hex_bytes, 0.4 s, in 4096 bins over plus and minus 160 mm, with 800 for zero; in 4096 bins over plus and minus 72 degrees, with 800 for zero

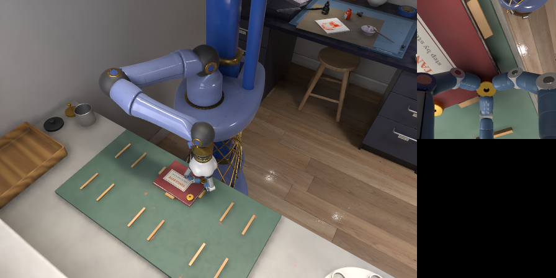R -13 918 612, 1 100 1, 100 -1 -2, 18, tips 0 -17 131, 15 8 132, -15 9 132. Base. Camera 949, 0 75 66, 100 0 0

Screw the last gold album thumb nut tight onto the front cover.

7FF80180580D80161BD7E8007A781686B840842795843839800800800
